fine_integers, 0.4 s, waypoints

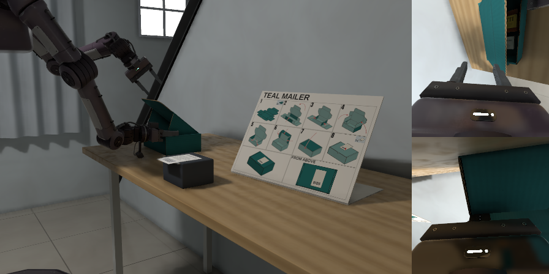R 630 -103 87, 100 -1 -6, 1 100 2, 2. L 601 49 269, 66 0 -75, -73 26 -64, 60. Base. Camera 8 -1479 329, 48 86 -17, 87 -49 0
63009,-10304,8652,215,16336,67,212,60128,4918,26856,-15258,19947,-5726,6015,0,0,0

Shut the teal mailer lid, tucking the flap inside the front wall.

63037,-10642,7852,315,16455,-71,4,61766,-788,25954,-18658,18804,-5871,6016,13,80,3
